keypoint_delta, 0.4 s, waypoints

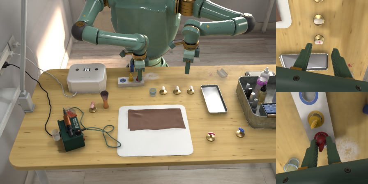R -9 960 1227, 0 100 0, -4 0 100, 18. L 221 859 1158, 0 100 1, 22 -1 98, 42. Base. Camera 1753, -1 66 76, 100 2 0

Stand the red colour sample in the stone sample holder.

R499504500502499473500499528 L500500500 B500500500
